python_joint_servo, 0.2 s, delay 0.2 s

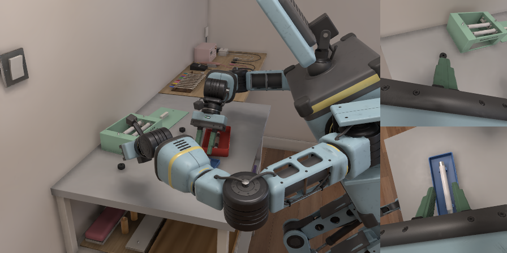R joints 111 28 -74 113 -101 70 8, 480 21 91, 14 52 -84, 97 -26 0, 32. L joints 111 40 -77 87 -98 35 -3, 704 109 121, 58 -64 -51, -74 -67 0, 0. Torso joints 307. Base. Camera 381 1090 683, 12 -90 -43, -99 -13 0
right.servo_j([1.931, 0.485, -1.300, 1.966, -1.767, 1.228, 0.133])
right.gripper.move(0.032)
left.servo_j([1.931, 0.694, -1.337, 1.527, -1.707, 0.611, -0.050])
left.gripper.move(0.000)
torso.move(0.307)
base.move(0.000, 0.000, 0.000)

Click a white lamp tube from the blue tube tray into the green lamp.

right.servo_j([1.841, 0.461, -1.357, 1.930, -1.878, 1.161, 0.129])
